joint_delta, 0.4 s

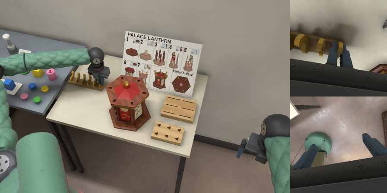R joints 15 112 6 118 119 -97 28, 510 -537 340, 0 0 -100, 0 -100 0, 110. L joints 96 58 -99 106 92 -85 60, 755 336 35, 0 0 -100, 22 -98 0, 8. Torso joints 468. Base. Camera -48 -439 1236, 54 33 -78, 50 -87 -2

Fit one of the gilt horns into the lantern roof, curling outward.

R500500500500500500500500 L511499510499511482495493 B500500500
